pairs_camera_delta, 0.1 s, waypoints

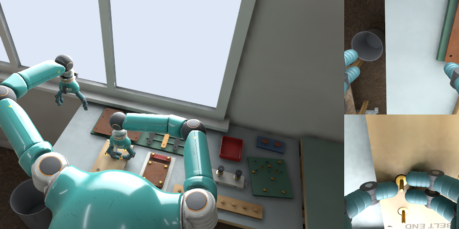R -224 192 1394, -6 71 71, -97 -21 12, 7, tips 0 -13 129, 12 13 130, -12 11 130. L -457 -46 1444, -8 70 71, 97 23 -12, 107, tips 0 63 146, 12 -62 146, -12 -62 146. Base. Camera 1158, 7 -70 -71

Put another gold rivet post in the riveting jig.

R: position x=+0 y=+0 z=+0 grip=-2 thumb thumb_x=+0 thumb_y=+0 thumb_z=-1 index index_x=+0 index_y=-2 index_z=-1 middle middle_x=+0 middle_y=+0 middle_z=-1 | L: position x=+0 y=+0 z=+0 rotation rx=-0.2 ry=-0.1 rz=-0.7 grip=+1 thumb thumb_x=+0 thumb_y=+0 thumb_z=+0 index index_x=+0 index_y=+0 index_z=+0 middle middle_x=+0 middle_y=+0 middle_z=+0 | base forward=+0 left=+0 turn_left=+0.0
